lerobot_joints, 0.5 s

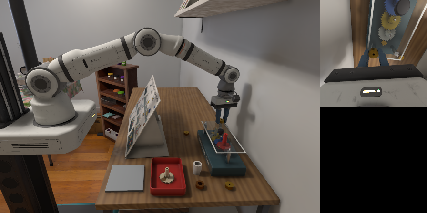R joints -6 65 52 1 63 83, 780 80 917, 0 1 -100, -98 -22 0, 26. Torso joints 568. Base. Camera 459 -706 1324, 4 92 -39, 100 -4 1
{"j1.pos": -6.1, "j2.pos": 64.8, "j3.pos": 52.1, "j4.pos": 0.6, "j5.pos": 63.3, "j6.pos": 83.4, "grip.pos": 24, "t1.pos": 567.7, "forward.pos": 0.0, "left.pos": 0.0, "turn_left.pos": 0.0}

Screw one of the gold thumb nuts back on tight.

{"j1.pos": -6.2, "j2.pos": 65.0, "j3.pos": 51.5, "j4.pos": 0.1, "j5.pos": 63.8, "j6.pos": 115.5, "grip.pos": 0, "t1.pos": 567.8, "forward.pos": 0.0, "left.pos": 0.0, "turn_left.pos": 0.0}
